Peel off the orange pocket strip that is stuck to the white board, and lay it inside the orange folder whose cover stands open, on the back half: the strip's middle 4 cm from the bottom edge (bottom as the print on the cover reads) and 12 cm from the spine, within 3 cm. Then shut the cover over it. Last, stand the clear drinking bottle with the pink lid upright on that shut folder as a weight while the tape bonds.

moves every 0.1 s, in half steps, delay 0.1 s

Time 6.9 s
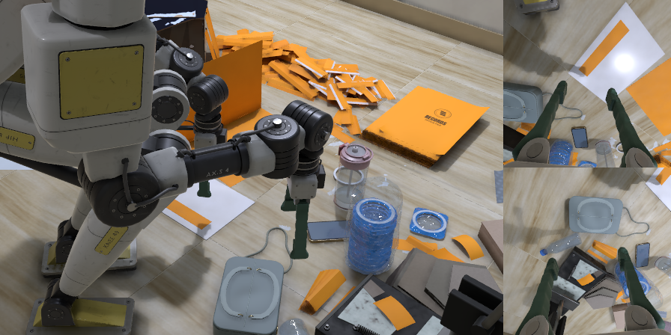C538 R527725488499600500491500600124e453656441 L480761570499600500514500599083e412649605

R503540499e504540493 L503540499e503538502
R503538499e503538495 L504538500e504536500
R502536501e504536493 L502538501e503534499
R502536501e504534493 L502538501e503532499
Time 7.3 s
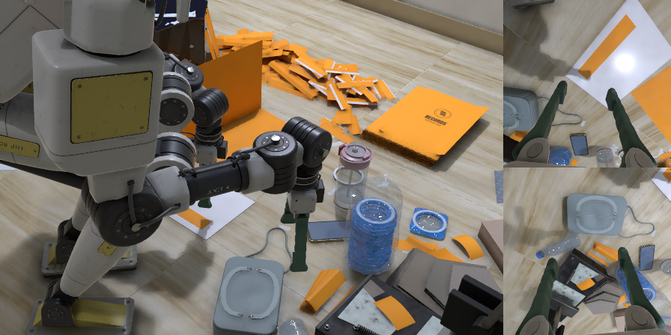C538 R528734488499600500491500600124e454665440 L480769570499600500514500599083e413657606

R500536500e504532493 L500536500e501530498
R500534500e502530492 L501534498e502530497
R500532500e502528492 L501532498e499528497
R500526500e501524494 L502526501501500498500e499524497
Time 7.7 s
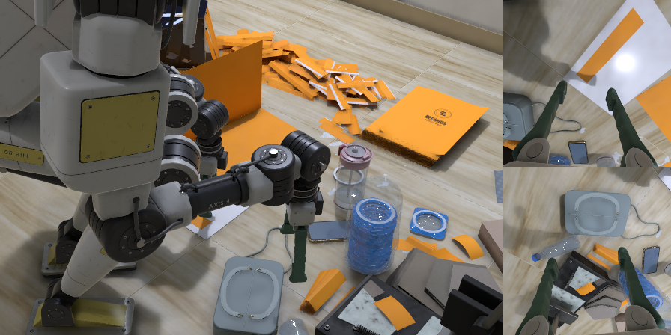C538 R528742488499600500491500600124e455672438 L480777570499600500514500599083e414664605

R498518499e500514496 L500518500e498514496
Re499506497 L500508500e499506495
R500504500
L500502500
